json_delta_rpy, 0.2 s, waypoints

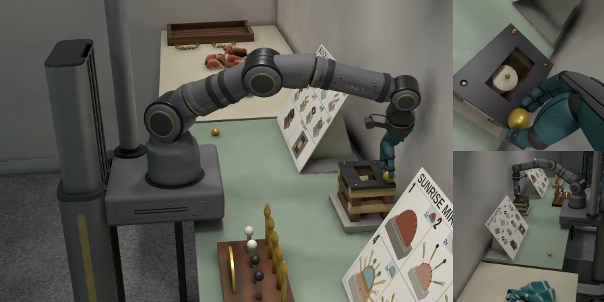R 571 -102 142, -4 -34 -94, 11 93 -34, 35, tips 13 16 104, 18 63 105, 3 63 105. Base. Camera 100 -1430 836, 6 91 -42, 100 -8 -3

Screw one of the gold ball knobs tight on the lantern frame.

{"arm": {"position": {"x": -0.2, "y": -0.4, "z": -0.4}, "rotation": {"roll": 0.0, "pitch": 0.0, "yaw": 5.7}, "thumb": {"thumb_x": -0.4, "thumb_y": -0.6, "thumb_z": 0.0}, "index": {"index_x": 0.0, "index_y": -0.1, "index_z": 0.0}, "middle": {"middle_x": 0.5, "middle_y": 0.2, "middle_z": 0.0}}, "base": {"forward": -0.1, "left": 0.0, "turn_left": 0.0}}
